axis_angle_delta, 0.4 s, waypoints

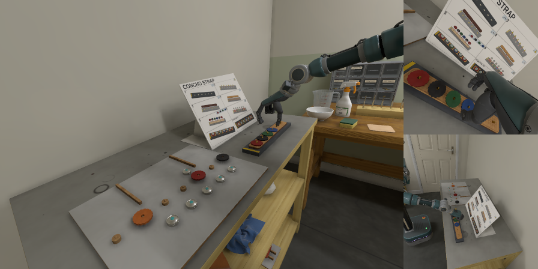R 412 -618 75, 1 0 -100, 98 -21 1, 56, tips 15 11 124, 24 82 125, 6 82 125, -10 40 66, -22 40 58. Base. Camera 283 194 352, 47 -80 -37, -88 -47 -9

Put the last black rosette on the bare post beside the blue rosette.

position: 5.8 14.2 0.7; gripper: 5.6; thumb: 0.0 0.0 0.0; index: 0.0 0.1 0.0; ring: 0.0 0.0 0.0; little: 0.1 -0.1 0.1
base: 0.0 0.0 0.0
